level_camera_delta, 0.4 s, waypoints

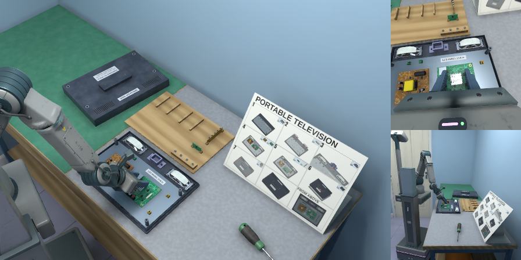R -195 1209 844, 46 77 44, 70 -1 -72, 42. Base. Camera 1286, -1 75 66, 100 1 0

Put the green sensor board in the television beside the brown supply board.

R557476558507549494480 B500500500
